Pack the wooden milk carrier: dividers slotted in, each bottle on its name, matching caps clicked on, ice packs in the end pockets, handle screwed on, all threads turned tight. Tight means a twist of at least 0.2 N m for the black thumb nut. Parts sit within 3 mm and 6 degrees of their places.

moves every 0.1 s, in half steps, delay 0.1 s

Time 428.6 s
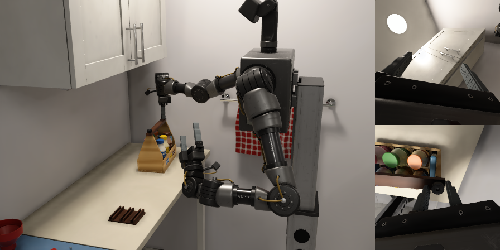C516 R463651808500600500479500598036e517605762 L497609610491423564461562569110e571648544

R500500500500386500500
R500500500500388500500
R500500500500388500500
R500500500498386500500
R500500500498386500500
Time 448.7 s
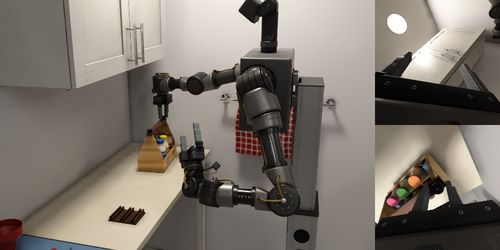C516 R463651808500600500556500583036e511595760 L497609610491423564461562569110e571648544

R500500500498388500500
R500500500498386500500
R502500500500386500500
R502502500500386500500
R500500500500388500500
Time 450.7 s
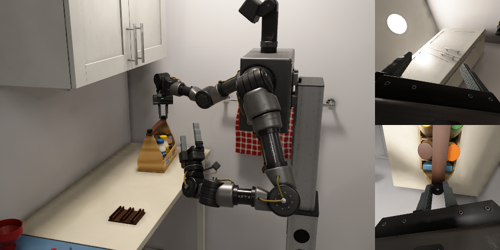C516 R463652808500600500400500493024e522612762 L497609610491423564461562569110e571648544

R500498500500614500500
R500498500500614500500
R500498500500612500500
R500498500500612500500
R500498500500614500500e480470494
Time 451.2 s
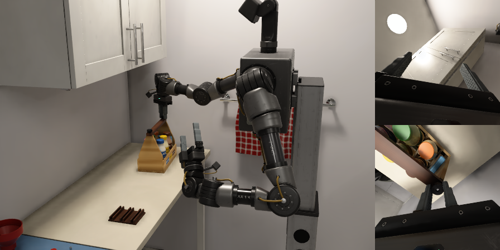C516 R463652808500600500442500581024e519607762 L497609610491423564461562569110e571648544

R502498500500612500500
R502498500500612500500
R502498500500612500500
R502498500500614500500
R501498498500614500500
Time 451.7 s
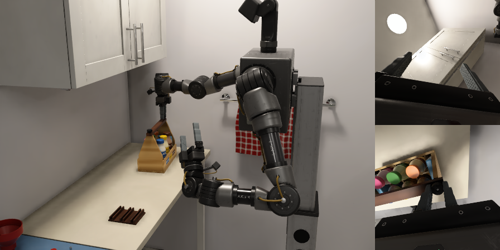C516 R463652809500600500526500597024e513598761 L497609610491423564461562569110e571648544

R501498498500612498500
R501498498500612498500e489472498
R501498498500606500500
R501498498500572500500
hold
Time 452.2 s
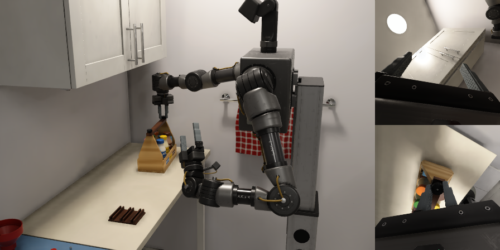C516 R463652809500600500597500524024e509590759 L497609610491423564461562569110e571648544

hold
hold
R500498498500498500512
hold
hold
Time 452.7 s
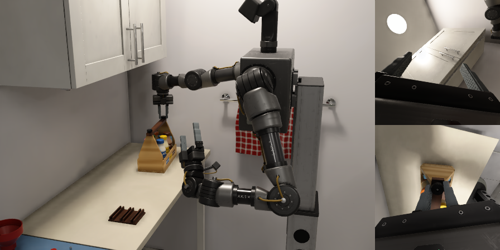C516 R463652809500600500599500511034e509589759 L497609610491423564461562569110e571648544

hold
R500500500500476498500
R500500500500432500500
R500500500500398500500
R502500500500384500500e513534503
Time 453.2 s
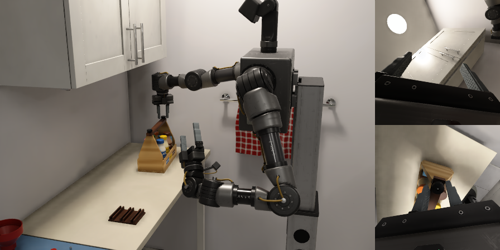C516 R463651808500600500595500530036e509589759 L497609610491423564461562569110e571648544

R500500500500384500500
R502502501500382500500
R500500502500382500500
R500500502500382500500e527546510
R500500498498384500500
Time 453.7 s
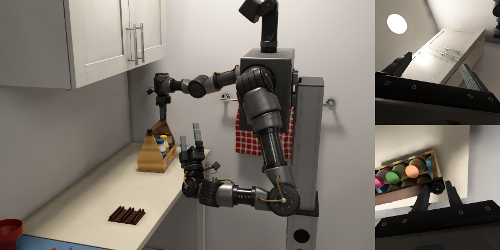C516 R463652809500600501515499599036e513598760 L497609610491423564461562569110e571648544

R502500500498384500500
R502500500500382500500
R500500500500382500500
R500500500500382500500
R500500500498384500500
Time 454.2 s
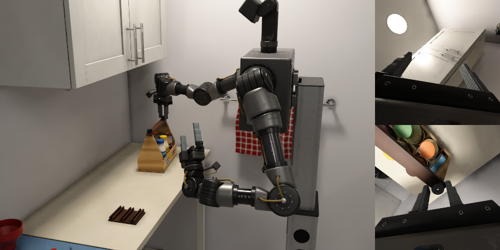C516 R463652808501600500424500565036e519608762 L497609610491423564461562569110e571648544

R500500500498382500500
R500500500498382500500
R500500500500408502500
R500500500500452502500
hold
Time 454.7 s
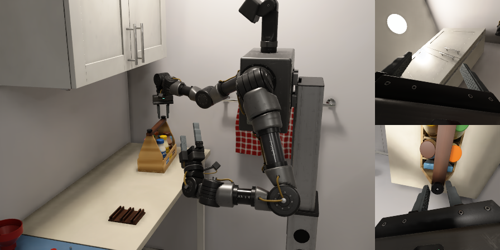C516 R463652808500600500402500480036e522612762 L497609610491423564461562569110e571648544

hold
R500500500500502500464
hold
hold
hold
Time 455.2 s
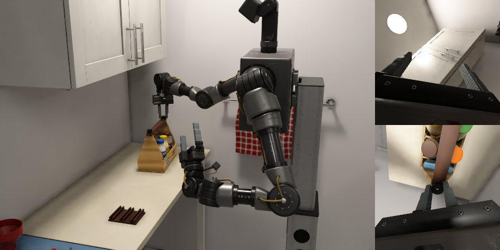C516 R463652809500600500402500478025e522613762 L497609610491423564461562569110e571648544

R500500500500524500500
R500500500500568500500
R500500500500604500500
R500500500500616500500
R500500500500616500500
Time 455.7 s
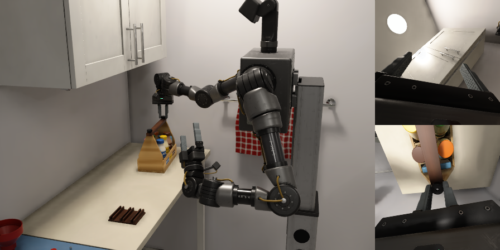C516 R463652809500600500402500517025e522611762 L497609610491423564461562569110e571648544

R500500500500616500500
R500500500500616500500
R500500500500618500500
R500500500500618500500
R500500500500618500500
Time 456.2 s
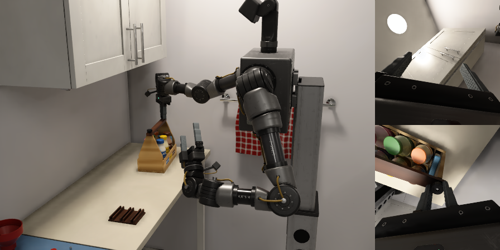C516 R463652809500600500471500596025e517605762 L497609610491423564461562569110e571648544

R500500500500618500500
R500500500500620500500e475456491
R500500500500620500500
R500500500500620500500
R500498500500618500500e487466497
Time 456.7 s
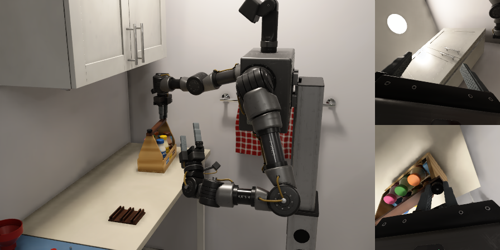C516 R463652809500600500566500575026e511594760 L497609610491423564461562569110e571648544

R500498500500618500500
R500498500500596500500
R500498500500554500500
hold
hold
